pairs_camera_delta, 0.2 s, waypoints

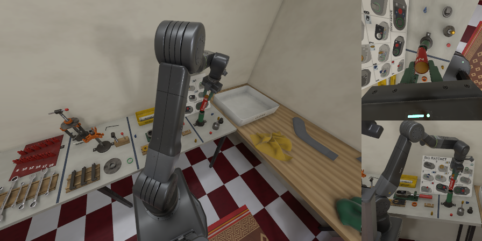R 167 -151 769, -12 59 80, 67 64 -38, 31. Camera 719, 0 -69 -72

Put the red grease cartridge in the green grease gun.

position x=+2 y=+5 z=+5 rotation rx=+0.1 ry=+0.0 rz=+0.0 grip=-3
